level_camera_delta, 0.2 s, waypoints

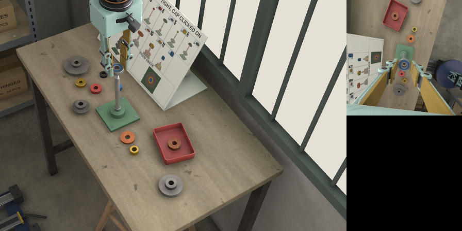R -85 1138 1096, 0 100 0, -80 0 -60, 41. Camera 1379, 6 78 62, 100 -7 0

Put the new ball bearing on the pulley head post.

R500514501500500500491
